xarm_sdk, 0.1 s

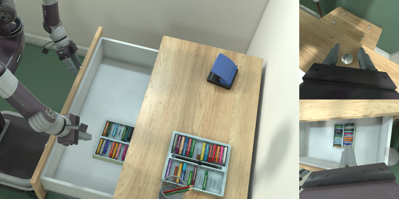R 540 -215 260, 47 30 -83, 25 -95 -20, 0. L 338 197 52, 55 -35 -76, 1 91 -42, 55. Camera 825 -795 1490, -8 54 -84, 97 24 7
right.set_servo_cartesian([540.1, -214.5, 259.6, -166.6, -31.2, 7.7])
right.set_gripper_position(0)
left.set_servo_cartesian([337.6, 197.5, 51.7, -150.9, 30.0, -164.8])
left.set_gripper_position(500)

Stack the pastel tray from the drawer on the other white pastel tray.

right.set_servo_cartesian([548.7, -214.5, 246.5, -166.5, -32.6, 5.8])
left.set_servo_cartesian([330.7, 202.3, 74.5, -153.5, 24.2, -168.3])
